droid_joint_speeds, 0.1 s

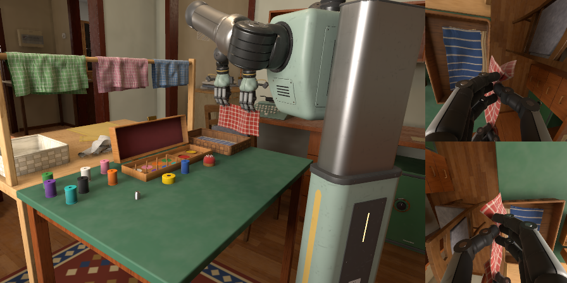R joints 119 5 -119 94 -71 21 52, 539 -43 189, 9 -15 -98, -54 82 -18, 0, tips 0 -4 143, 23 3 145, 0 12 147, -23 3 144. L joints 111 10 -117 69 -63 26 -83, 662 31 198, 10 -17 -98, 53 -82 20, 0, tips 0 5 143, 23 -3 144, 0 -11 147, -23 -3 144. Torso joints 716. Base. Camera -614 621 389, 89 -37 -27, -37 -93 4

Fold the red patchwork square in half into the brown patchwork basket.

[-0.12, -0.47, -0.28, -0.71, -0.12, 0.00, -0.31, 1.00, 0.000, 0.000, 0.000, 0.000, 0.000, 0.000, 0.000, 0.000, 0.000, 0.000, 0.000, 0.000, -0.21, 0.01, -0.02, -0.48, 0.34, 0.08, -0.25, 1.00, 0.000, 0.000, 0.000, 0.000, 0.000, 0.000, 0.000, 0.000, 0.000, 0.000, 0.000, 0.000, 0.000, 0.000, 0.000, 0.00]
